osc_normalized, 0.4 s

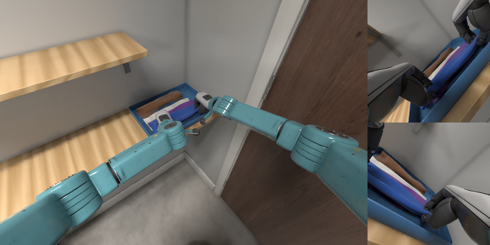R 700 -141 32, 36 11 -93, 88 28 38, 2, tips 15 37 123, 22 52 125, 4 55 124. L 612 22 31, 36 12 -93, -88 -29 -37, 3, tips 16 -37 123, 21 -53 125, 4 -55 124. Base. Camera 140 -9 563, 67 -8 -74, -12 -99 0

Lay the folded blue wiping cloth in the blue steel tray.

[0.004, -0.001, 0.005, -0.021, 0.049, 0.002, 0.22, 0.000, -0.047, 0.001, -0.005, 0.059, -0.006, 0.000, 0.060, 0.002, 0.003, 0.000, 0.002, -0.017, 0.049, 0.002, 0.20, 0.000, 0.041, 0.002, -0.006, -0.044, -0.002, 0.000, -0.060, -0.001, 0.000, 0.000, 0.000]
